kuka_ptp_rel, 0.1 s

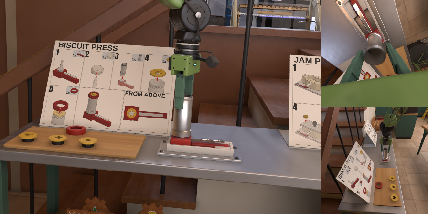R joints 3 56 83 0 41 -138, 992 -48 132, 0 0 -100, -70 -71 0, 60. Torso joints 812. Base. Camera 501 -1031 373, 39 90 -22, 92 -38 5

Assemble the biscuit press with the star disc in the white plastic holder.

PTP_REL {A1 -0.01, A2 -0.03, A3 -0.03, A4 -0.06, A5 0.09, A6 -8.43}
